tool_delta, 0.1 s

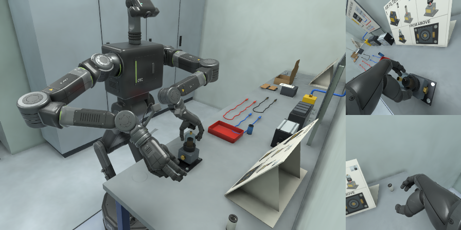R 47 466 539, 70 69 19, 25 1 -97, 48, tips 15 15 124, 24 78 125, 6 78 125, -10 40 66, -22 39 60. L 109 519 803, 0 100 0, -98 0 -18, 54, tips 17 -12 124, 23 -83 126, 5 -79 125, -10 -42 57, -22 -41 52. Base. Camera 1516, 3 46 89, 100 -6 0

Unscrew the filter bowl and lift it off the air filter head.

R500500500t500500500i500499500m500500500r500500500l500500500 L501498500500500558504t499502500i501501500m501495500r500501505l501501504
